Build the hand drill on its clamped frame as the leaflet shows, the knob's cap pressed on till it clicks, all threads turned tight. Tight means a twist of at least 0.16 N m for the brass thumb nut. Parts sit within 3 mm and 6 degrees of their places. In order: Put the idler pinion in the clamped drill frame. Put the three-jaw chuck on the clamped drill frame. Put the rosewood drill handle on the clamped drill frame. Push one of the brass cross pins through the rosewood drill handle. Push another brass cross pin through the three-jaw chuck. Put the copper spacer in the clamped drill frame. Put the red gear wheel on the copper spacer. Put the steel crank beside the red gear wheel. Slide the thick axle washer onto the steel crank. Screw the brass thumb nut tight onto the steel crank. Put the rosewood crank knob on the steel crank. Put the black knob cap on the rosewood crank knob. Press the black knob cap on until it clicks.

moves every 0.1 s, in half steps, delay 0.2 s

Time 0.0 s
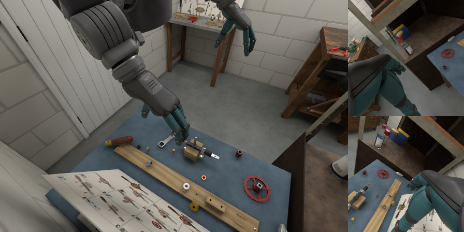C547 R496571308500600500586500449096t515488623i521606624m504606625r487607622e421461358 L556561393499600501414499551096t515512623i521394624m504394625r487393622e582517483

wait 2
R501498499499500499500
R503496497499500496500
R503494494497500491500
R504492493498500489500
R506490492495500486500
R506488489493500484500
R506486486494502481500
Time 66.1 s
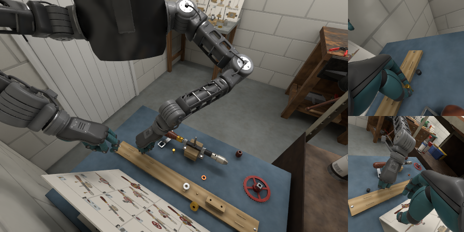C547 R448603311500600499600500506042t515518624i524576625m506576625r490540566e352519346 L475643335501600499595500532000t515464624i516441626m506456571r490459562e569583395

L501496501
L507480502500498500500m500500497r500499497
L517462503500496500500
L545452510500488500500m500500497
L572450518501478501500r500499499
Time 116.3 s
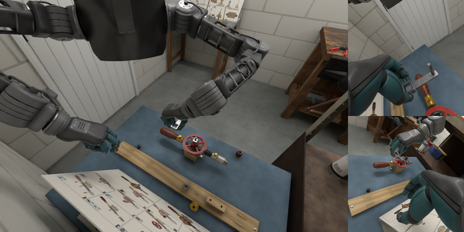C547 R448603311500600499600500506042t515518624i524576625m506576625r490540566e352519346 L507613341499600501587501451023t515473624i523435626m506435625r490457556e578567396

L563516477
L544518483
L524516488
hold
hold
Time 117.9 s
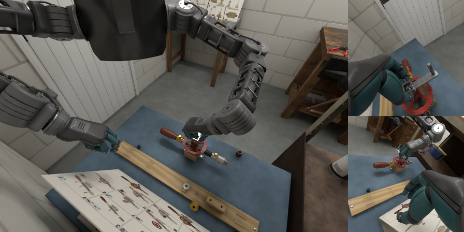C547 R448603311500600499600500506042t515518624i523576625m506576625r490540566e352519346 L524623335503600505588500452023t515473624i523435626m506435625r490457556e578568397

L500508500
hold
hold
hold
L500508500
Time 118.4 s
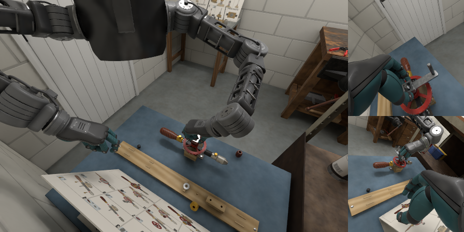C547 R448603311500600499600500506042t515518624i524576625m506576625r490540566e352519346 L524625335503600505588500452023t515473624i523435626m506435625r490457556e578568397

L500514500
L500516500
L500510500
hold
hold
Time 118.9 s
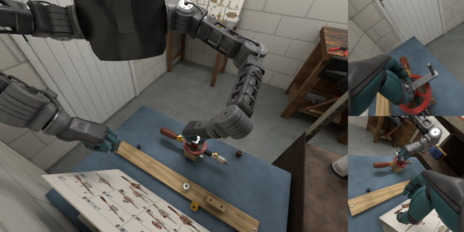C547 R448603311500600499600500506042t515518624i523576625m506576625r490540566e352519346 L524627335503600505587500452023t515473624i523435626m506435625r490457556e577569397

L500502500t502485496i499509498m500507498
Lt501495499i500503499m500502499
Lt500501500i500499500m500499500
Lt500503500i500497500m500497500
Lt500505500i500495500m500495500
Lt500507500i500492500m500492500r500502504
Lt500505500i500494500m500495500r500503506
Lt500502500i500497500r500503507
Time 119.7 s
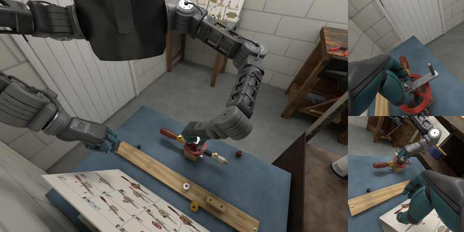C547 R448603311500600499600500506042t515518624i524576625m506576625r490540566e352519346 L524628335503600505588500452031t515477625i524431626m506431625r490457556e577570397

Lr500501506
hold
Lr500499503
hold
Lr500500501
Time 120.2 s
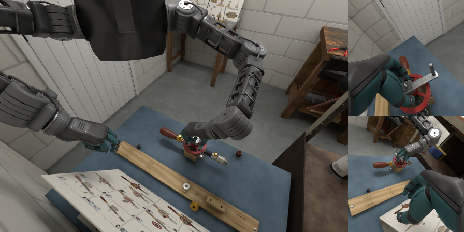C547 R448603311500600499600500506042t515518624i523576625m506576625r490540566e352519346 L524627335503600505588500452039t515480625i524426626m506427625r490460565e577570397

L501496499
L499480496
L496466487
L490464460
L485472437
L482492437
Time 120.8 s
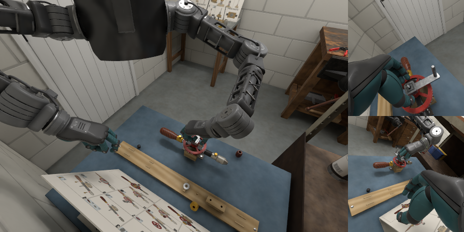C547 R448603311500600499600500506042t515518624i523576625m506576625r490540566e352519346 L524623333503600505588500452039t515480625i524426626m506427625r490460566e576568394

L487508454
L495512477
hold
hold
hold
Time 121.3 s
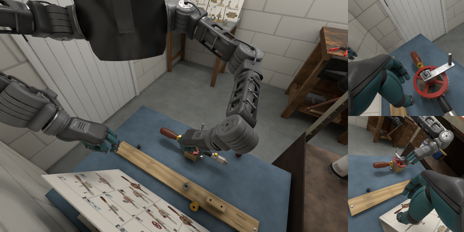C547 R448603311500600499600500506042t515518624i524576625m506576625r490540566e352519346 L521622321503600505588500452039t515480625i524426626m506427625r490460566e568568386

hold
Lt500503501i499496501m500504498
Lt500513502i497485502m499517487
Lt500524500i495475500m499529467
Lt501527498i495475497m500524458
Lt500520497i494483496m501512465
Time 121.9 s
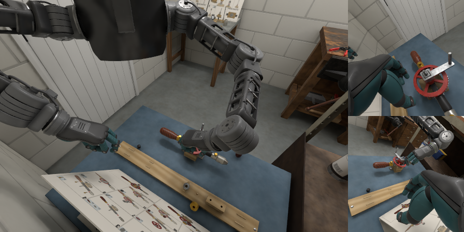C547 R448603311500600499600500506042t515518624i524576625m506576625r490540566e352519346 L521622321503600505588500452046t515488626i522416628m505438617r490460566e569568386

Lm501502481
hold
Lm500500497
L500502500t500498501i500502501m500500499
L497508491500496500500t500498501e496496493
L495514480499488501500t500490501i500505501
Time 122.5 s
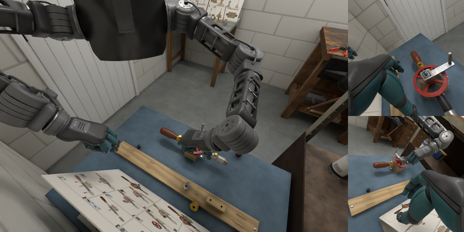C547 R448603311500600499600500506042t515518624i523576625m506576625r490540566e352519346 L521622321503600505588500452071t515512623i515394624m506457575r490460566e569568386

L494516470499476501500t500488501i500512501
L494518467499464501500t500488499i500512500
L494518470499456501500t500490495
L495518474499452501500t500490489i500509489
L495516477497452500500t501489484i501512482
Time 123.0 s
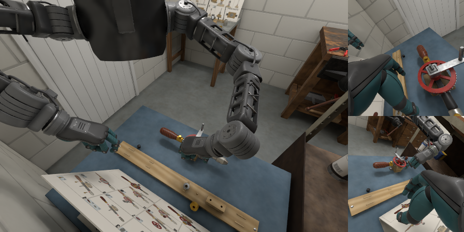C547 R448603311500600499600500506042t515518624i524576625m506576625r490540566e352519346 L520626316502600505594500466052t515499624i515408626m506457574r490460566e567569385

L495514477497454500500t501490487i501511484
L495512480499454501500t501488492i501509492e518500519
L496512481499454501500t499498499i499500501
L496512481497454500500t501490497i501509497m500500498r500500498
L496514481497454500500t500499499i501504498m500500499r500500499
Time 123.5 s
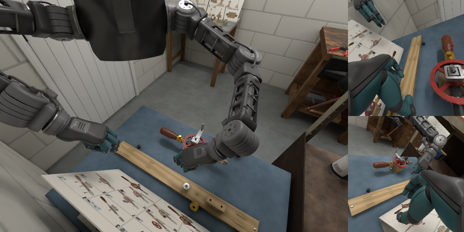C547 R448603311500600499600500506042t515518624i523576625m506576625r490540566e352519346 L518630309499600504599500512024t516480607i516425608m506457574r490460566e572571391

L494514481497454500500t501491497i502511495m500500498r500500498
L495514480497452500500t500503500i500501500m500500501r500500501
L495512480497452500500t500496499i501507499m500500499r500500499
L495514480499454499500t500502501i499496502m500500502r500500502
L495516480499454499500m500500501r500500501e503492500
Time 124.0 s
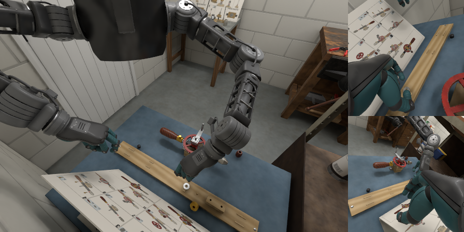C547 R448603311500600499600500506042t515518624i523576625m506576625r490540566e352519346 L517634304499600502585500552016t517475606i518433606m506457573r490460565e574572395

L492520477499454499500e499492496
L494528476499456499500
L492534477497462500500t500501500
L496534484499474501500
L499530493500488500500
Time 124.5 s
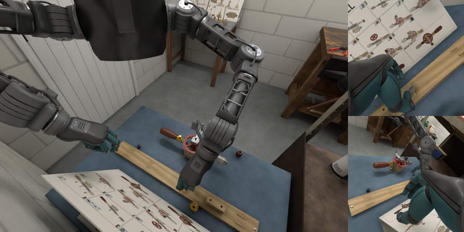C547 R448603311500600499600500506042t515518624i523576625m506576625r490540566e352519346 L516639298500600501558499581018t517476606i517430607m506457574r490460566e573572393

L501518499
hold
L500500500
hold
L500502500
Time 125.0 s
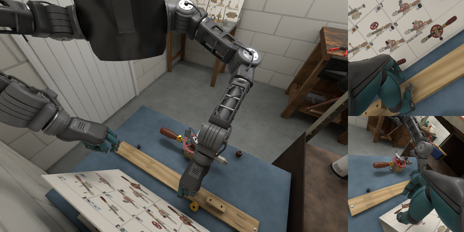C547 R448603311500600499600500506042t515518624i524576625m506576625r490540566e352519346 L516644297500600501551500586018t517477606i517430607m506457574r490460566e572574393

L503510500
L503518500
L501520499
L500518500
hold
hold
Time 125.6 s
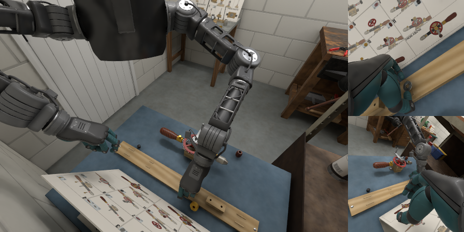C547 R448603311500600499600500506042t515518624i524576625m506576625r490540566e352519346 L516648297500600501551500586018t517477606i517430607m506457574r490460566e571576392

L500502500i500500501
hold
Lt501495500i501504501
Li500504501
Li500504500
Li500505500
Lt500499500
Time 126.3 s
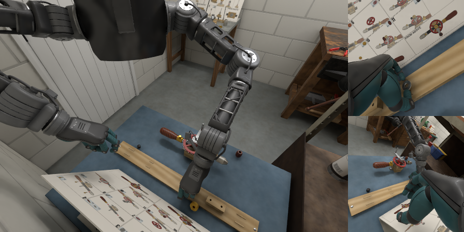C547 R448603311500600499600500506042t515518624i523576625m506576625r490540566e352519346 L516648297500600500551500586012t517472606i517434607m506457574r490460566e571576392

Lt500498500i501504500
Lt500497500i501504500
Lt500499500i500500501
Lt500499499i500501499m500500499r500500499
Lt500498499i500503499m500500497r500500497
hold
Lt500497499i500504499m500500497r500500497
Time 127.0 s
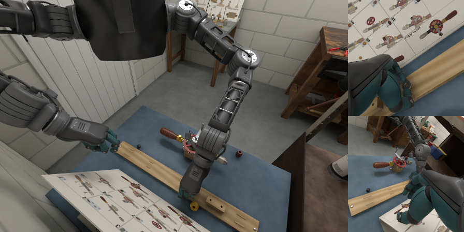C547 R448603311500600499600500506042t515518624i523576625m506576625r490540566e352519346 L516648297500600501551500586009t518470606i518437607m506457574r490460565e571576392

Lm500500497r500500497
Lm500500497
Lm500500497r500500497
hold
L500496500m500500497r500499498
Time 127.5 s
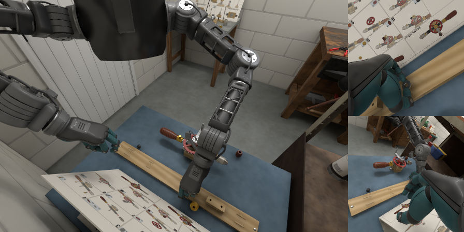C547 R448603311500600499600500506042t515518624i524576625m506576625r490540566e352519346 L516648297500600501551500586008t518470606i518437607m506457568r490460561e571576392

L500488500
L501480501
L501476504m500499499r500499499
L504468513
L506458524500502497500
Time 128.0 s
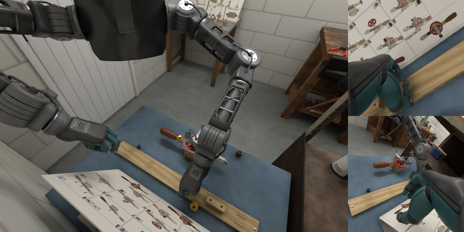C547 R448603311500600499600500506042t515518624i523576625m506576625r490540566e352519346 L516646297500600501551500586008t518470606i518437608m506457565r490459559e572575393

L513444543501506499500e536468532
L515436560500510500500e544460544
L519436573500512500500
L520442580501514499500
L520446583503516500500
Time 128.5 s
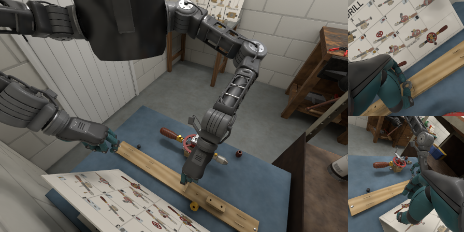C547 R448603311500600499600500506042t515518624i524576625m506576625r490540566e352519346 L518634305501600500554499584008t518470606i518437608m506456565r490458558e579569399

L521450584503514500500
L521462584503510500500
L520478580503508500500
L515504557
L509522530
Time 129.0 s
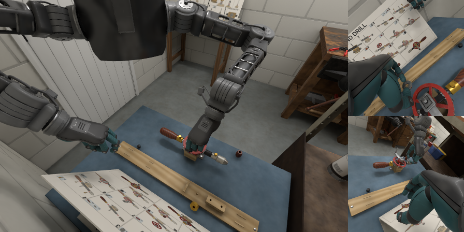C547 R448603311500600499600500506042t515518624i524576625m506576625r490540566e352519346 L523620327501600501564499577008t518470606i518437608m506456565r490458558e589561418

L501522510500502500500
hold
L500500500500500500500
hold
L500500500501500501500
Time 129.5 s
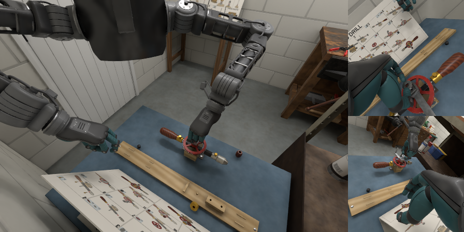C547 R448603311500600499600500506042t515518624i523576625m506576625r490540566e352519346 L525623335501600501565498576008t518470606i518437608m506456565r490458558e591560425

L500500497507500504500
L502500496511500509500
L502500496514500512500
L501502499514500512500
L501504499508500509500
L501508499
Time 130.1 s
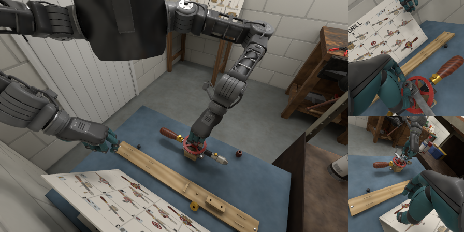C547 R448603311500600499600500506042t515518624i523576625m506576625r490540566e352519346 L525623335495599509566497575008t518470606i518437608m506456565r490458558e590561423

L500510500
L499510501
L500506500
hold
hold
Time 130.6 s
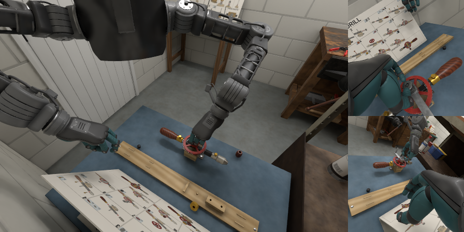C547 R448603311500600499600500506042t515518624i523576625m506576625r490540566e352519346 L525625335492599511566497575008t518470606i518437608m506456565r490458558e590562422

hold
L500510500504500499500
L499518499509500497500
L499518499
L500512500
hold
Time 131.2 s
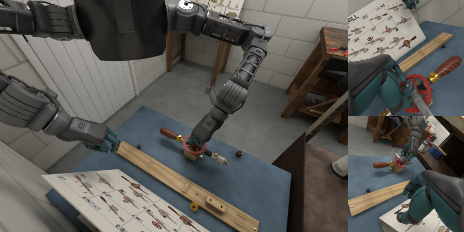C547 R448603311500600499600500506042t515518624i523576625m506576625r490540566e352519346 L525627334493599515566493575008t518470606i518437608m506456565r490458558e590563421

L500504500501500499500
hold
hold
Lt500498499
Lt500499500i500501500
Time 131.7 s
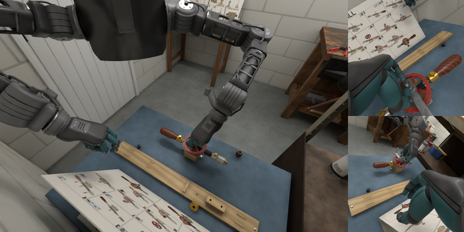C547 R448603311500600499600500506042t515518624i523576625m506576625r490540566e352519346 L525628334493599515566493575008t518470607i518437607m506456565r490458558e589563420

Lt500501500i500499500
Lt500503500i500497500
Lt499506500i499494500
Lt499507501i499492500m500501504r500501504
L500500500t499504500m500500506r500501505
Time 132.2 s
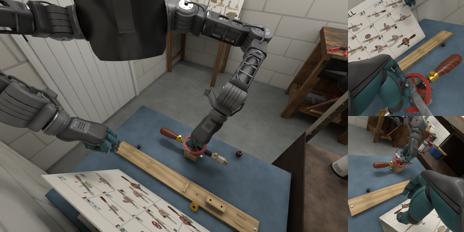C547 R448603311500600499600500506042t515518624i524576625m506576625r490540566e352519346 L525628335493599516566492575011t518472607i518436607m506456565r490458558e589563420

Li500497500m500500506r500501506
Lm500500505r500501505
Lm500500504
hold
hold
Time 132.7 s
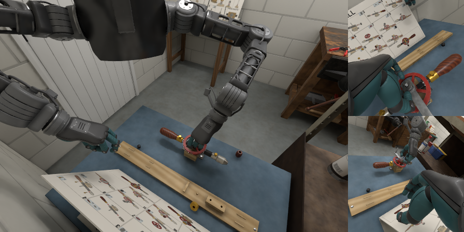C547 R448603311500600499600500506042t515518624i523576625m506576625r490540566e352519346 L525628335493599516566492575020t517477607i517429607m506456571r490460564e589563420

L500484489
L501472475e498488483
L496474446
L493486425
L491498426
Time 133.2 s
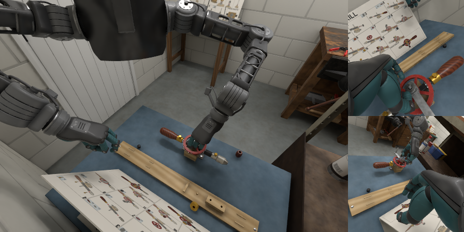C547 R448603311500600499600500506042t515518624i524576625m506576625r490540566e352519346 L525625331493599515566493575020t517477607i517429607m506456574r490460566e588562416

L494504443
L498506472
L499502490
hold
hold
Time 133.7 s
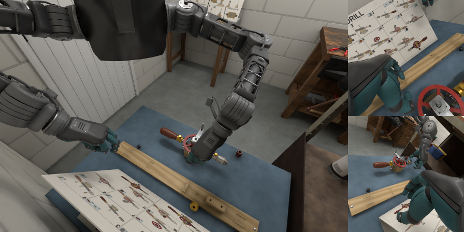C547 R448603311500600499600500506042t515518624i524576625m506576625r490540566e352519346 L524625317493599516566492575020t517477607i517429607m506456574r490460566e584564406

Li500500501
Lt501502504i499497507
Lt501511513i498486515
Lt502523517i498474516
Lt498531512i499471509
Lt498524504
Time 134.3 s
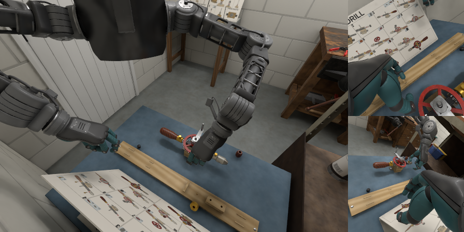C547 R448603311500600499600500506042t515518624i524576625m506576625r490540566e352519346 L524625317494599516566492575038t518488619i515414623m506456574r490460566e584564406

Lt497512499
Lt499504499
Li500499500
hold
hold
hold
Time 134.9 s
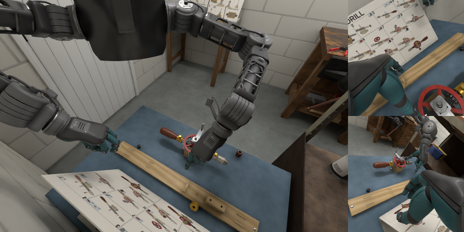C547 R448603311500600499600500506042t515518624i523576625m506576625r490540566e352519346 L524625317494599516566492575072t515512623i515394624m506456574r490460566e584564406

L499504487500496500500t499496501i500505501
L498508472499492499500t500490501i500510502
L496512457499480493500t500487501i500513501
L495514450500468489500t500487500i500514500
L495514450501458486500t500489500i500512500
L495512453499454484500t500488500i500512500e477490461
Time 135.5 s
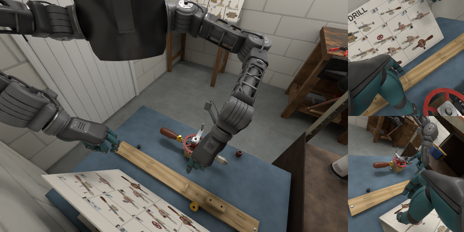C547 R448603311500600499600500506042t515518624i524576625m506576625r490540566e352519346 L524627311495599515557491581054t515501625i515407625m506456574r490460566e581565400

L496512457501452483500t500486500i500513500e475486458
L496510460502452485500t500488500i500511500e469492455
L494510462503452483500t500492500i500505500
L494510464505452485500t500498500i500503500
L494512464506454486500t500498500i500501500
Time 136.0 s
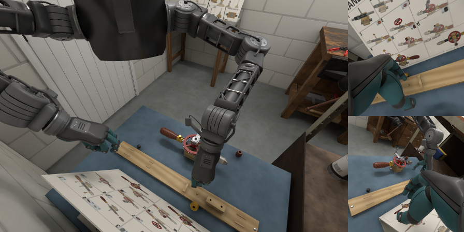C547 R448603311500600499600500506042t515518624i524576625m506576625r490540566e352519346 L523630299502599516518484597027t515482624i515425625m506456574r490460566e573563389

L497512465509454486500t500497499i500506499
L496512463509452486500t500500499i500501500
L496512460509452486500t499500500
L497514456510452488500t500501501
L497516453512454489500i500499500
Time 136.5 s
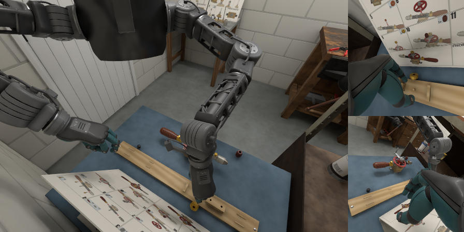C547 R448603311500600499600500506042t515518624i524576625m506576625r490540566e352519346 L522633291506597524478477595021t515479624i515429625m506456574r490460566e562564379

L495522453512460492500
L495530456510468493500
L497534473507480496500
L499532493501490499500
L503524503
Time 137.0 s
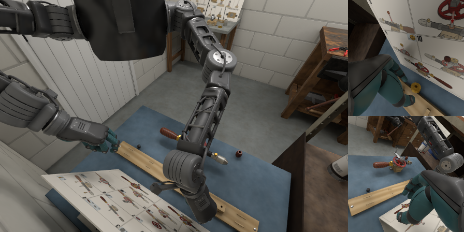C547 R448603311500600499600500506042t515518624i524576625m506576625r490540566e352519346 L521638279502593537441471576023t515480625i515427625m506456574r490460566e532567364

L503512503499500499500
L499502499
hold
hold
L501508501503498500500
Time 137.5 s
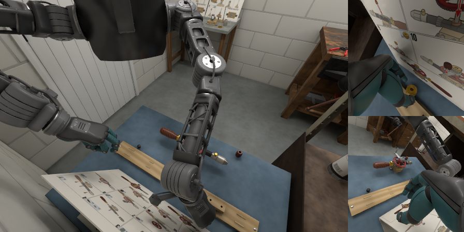C547 R448603311500600499600500506042t515518624i523576625m506576625r490540566e352519346 L521642279502593537439472574023t515480625i515427625m506456574r490460566e531568364

L501518507506494500500
L500522508506494500500
L500520508
L501512504
hold
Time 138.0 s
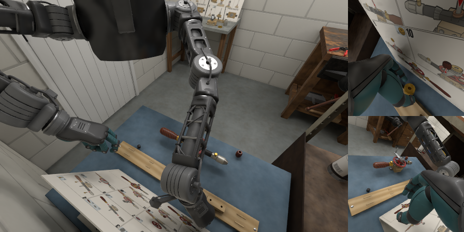C547 R448603311500600499600500506042t515518624i523576625m506576625r490540566e352519346 L521645280501592540437470571023t515480625i515427625m506456574r490460566e528570364

hold
L500504503t500493499i500503500
hold
Lt500494500
Lt500496500i500503500
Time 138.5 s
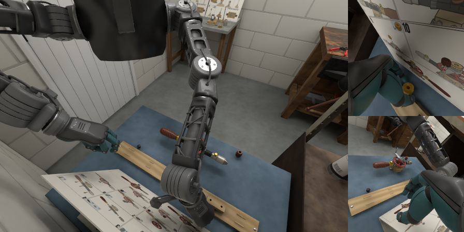C547 R448603311500600499600500506042t515518624i523576625m506576625r490540566e352519346 L522646280501592540437470571017t515475624i515430625m506456574r490460566e528570364

Lt500497500i500503500
Lt500501500
Lt500496499
Lt501488497i501510498m500500498r500499498
Lt501480494i502517495m500500497r500500497
Lt502481494i503518495m500500497
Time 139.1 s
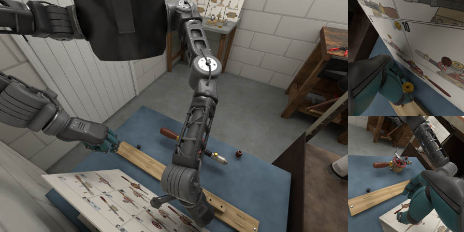C547 R448603311500600499600500506042t515518624i524576625m506576625r490540566e352519346 L522646280501592540437470571013t515472624i515432625m506456573r490460565e528570364

Lm500500497r500500497
Lt501487497i502513497m500500497r500500497
Lt501485496i501515496m500500497
Lt502482495i502517495m500500497r500500497
Lm500500497
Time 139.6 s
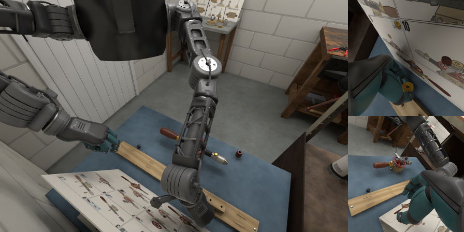C547 R448603311500600499600500506042t515518624i524576625m506576625r490540566e352519346 L522647280501592540437470571012t515471624i516433625m506456569r490460561e528570364

Lt501489497i501510497m500500497r500499497
Lt501487497i501512497m500500497
Lm500500497r500499498
Lt501492498i501508498m500499498r500499499
hold
